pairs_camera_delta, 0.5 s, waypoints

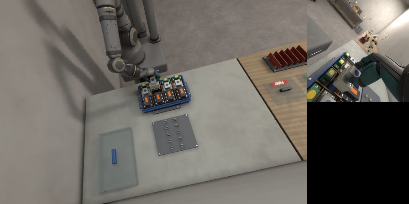R -2 -116 772, 30 43 86, 94 -29 -18, 23, tips 13 21 104, 17 56 105, 3 56 106. Base. Camera 773, -17 -46 -87

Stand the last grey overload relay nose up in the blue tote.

position x=+7 y=+8 z=+19 rotation rx=-0.5 ry=-0.7 rz=-1.1 grip=-14 thumb thumb_x=+1 thumb_y=+18 thumb_z=-5 index index_x=-1 index_y=-11 index_z=-3 middle middle_x=+0 middle_y=-6 middle_z=-2 | base forward=+0 left=+0 turn_left=+0.0
